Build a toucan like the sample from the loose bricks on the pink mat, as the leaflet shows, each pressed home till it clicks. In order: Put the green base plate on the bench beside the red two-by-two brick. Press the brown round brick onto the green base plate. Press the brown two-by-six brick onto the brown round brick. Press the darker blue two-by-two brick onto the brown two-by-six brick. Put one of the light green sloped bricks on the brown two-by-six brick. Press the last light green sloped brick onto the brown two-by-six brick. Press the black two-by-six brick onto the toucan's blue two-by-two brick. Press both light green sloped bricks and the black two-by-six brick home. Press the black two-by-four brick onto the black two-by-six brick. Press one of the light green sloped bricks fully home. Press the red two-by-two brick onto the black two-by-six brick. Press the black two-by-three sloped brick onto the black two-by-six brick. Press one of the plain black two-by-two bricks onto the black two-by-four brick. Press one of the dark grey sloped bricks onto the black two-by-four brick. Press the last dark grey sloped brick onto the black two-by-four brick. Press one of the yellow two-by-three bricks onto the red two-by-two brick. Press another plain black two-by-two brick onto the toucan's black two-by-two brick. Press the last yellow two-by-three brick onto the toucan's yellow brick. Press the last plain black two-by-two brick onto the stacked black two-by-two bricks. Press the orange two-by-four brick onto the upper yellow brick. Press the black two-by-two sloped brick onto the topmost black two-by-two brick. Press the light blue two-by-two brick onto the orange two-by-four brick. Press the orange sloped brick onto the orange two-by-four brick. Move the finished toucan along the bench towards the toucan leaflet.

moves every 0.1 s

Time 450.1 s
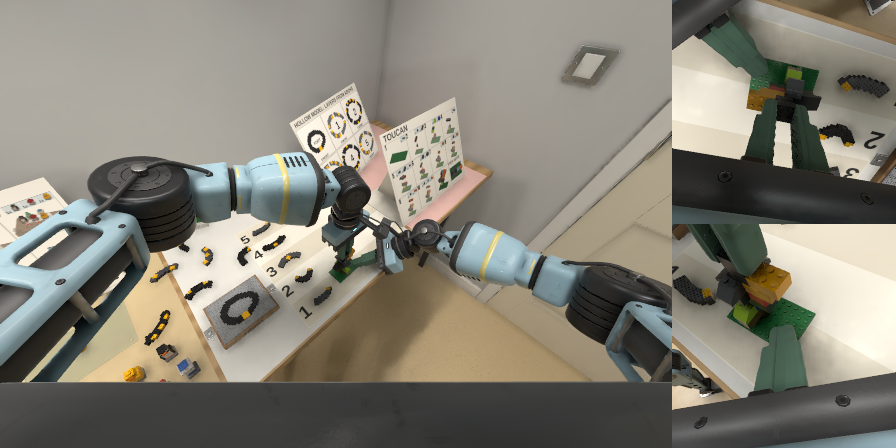C548 R514646341421561504504499600000e603585284 L507630338500600500428500430014e440553305 E500548

L500502501
L500504500
L499505500
L499506500
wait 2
L499508499
L498509499
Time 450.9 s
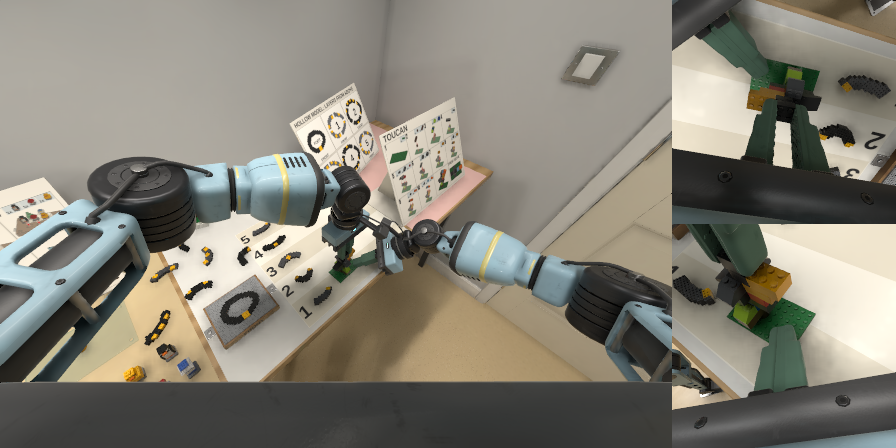C548 R514646342421561504504499600000e603585284 L507630338500600500428501430014e440553305 E500548

L498511499499500501500
L498512498
hold
hold
L499505500
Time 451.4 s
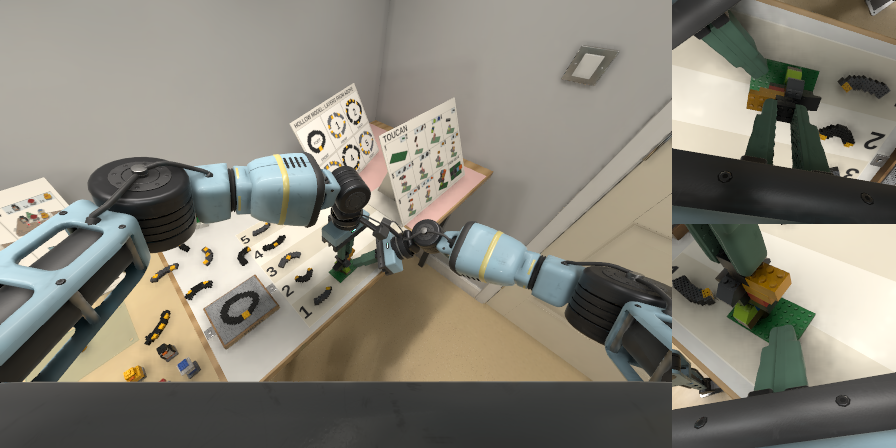C548 R514646342421561504504499600000e603585284 L506630338500600500428500430014e440553305 E500548

L500500501500500500500
L501498501
hold
L500499501
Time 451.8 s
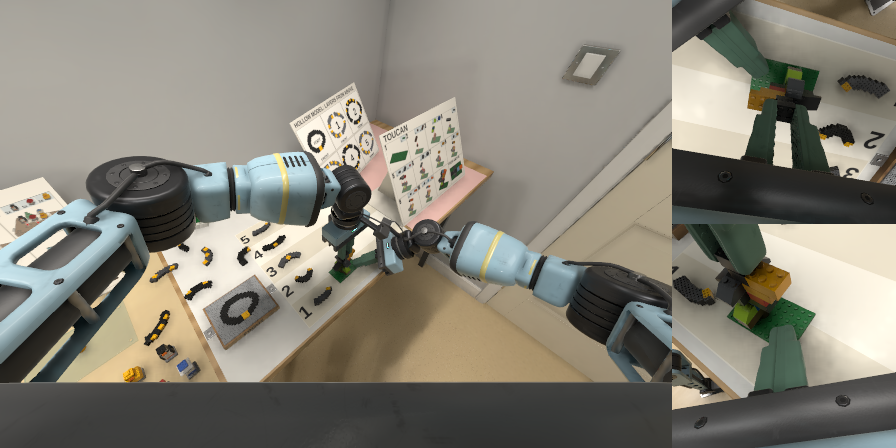C548 R515646341421561504504499600000e603585284 L507629338500600500428500430014e440553305 E500548

hold
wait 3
L500502501
hold
hold
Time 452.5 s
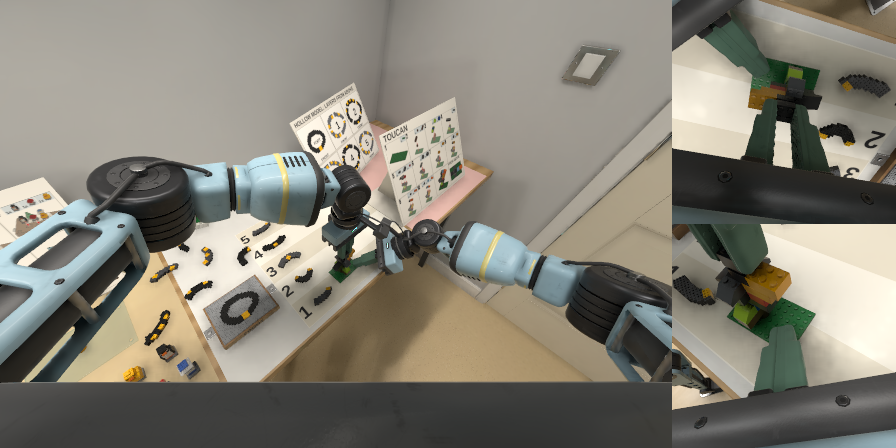C548 R514646341421561504504499600000e603585284 L507629338500600500428500430014e440553305 E500548

hold
L500501501
L500503502
L501504502
hold
L500503501
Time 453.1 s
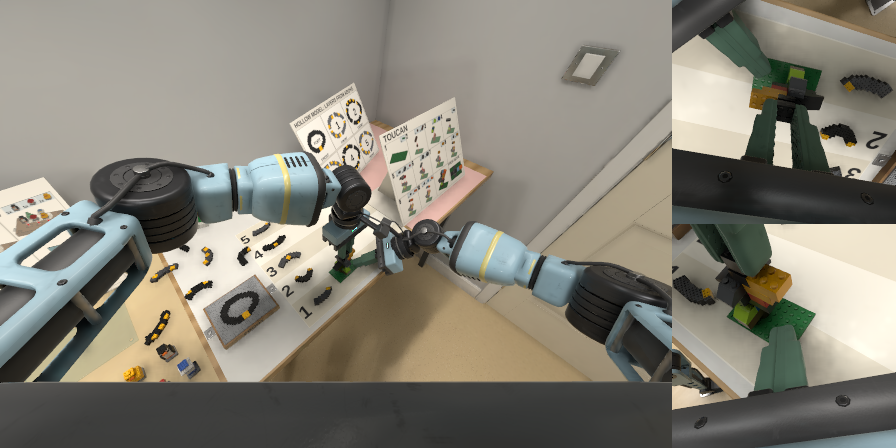C548 R514646341421561504504499600000e603585284 L507630339500600500428500430014e441554305 E500548

L498502501
L498502500
hold
L499501499
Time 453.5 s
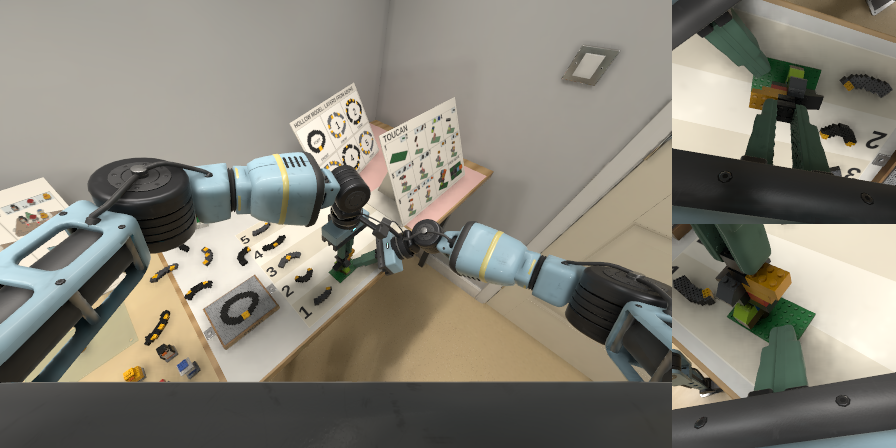C548 R514646341421561504504499600000e603585284 L506630339500600500428501430014e440554305 E500548

L500501499
L501501500
hold
L501501501
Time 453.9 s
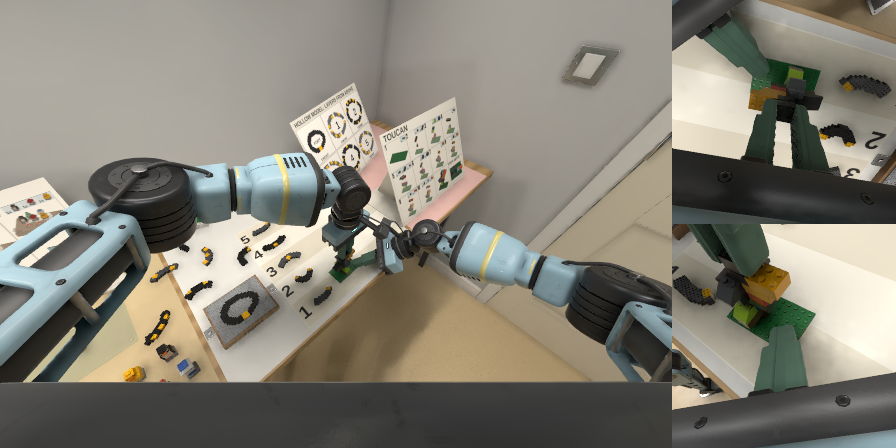C548 R514646341421561504504499600000e603585284 L507630338500600500428500430014e440554305 E500548

L500501502
hold
L499502501
hold
L499501500
hold
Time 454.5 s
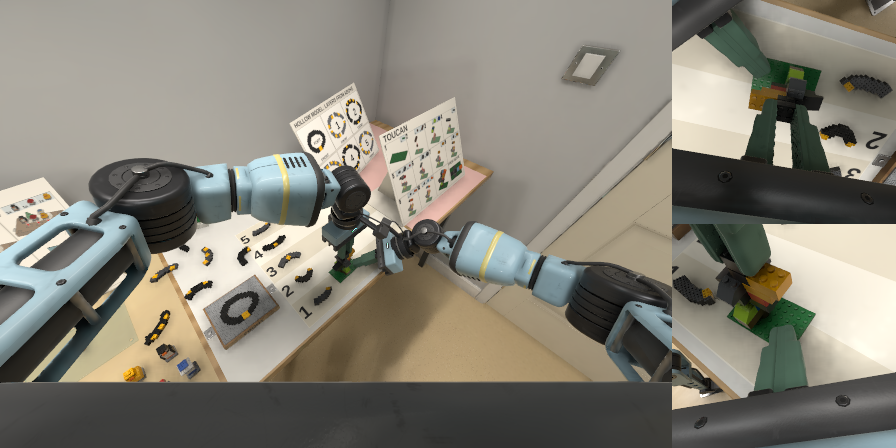C548 R514646341421561504504499600000e603585284 L507630339500600500428500430014e440554305 E500548

L500501500
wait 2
L501502501
L500501501
hold
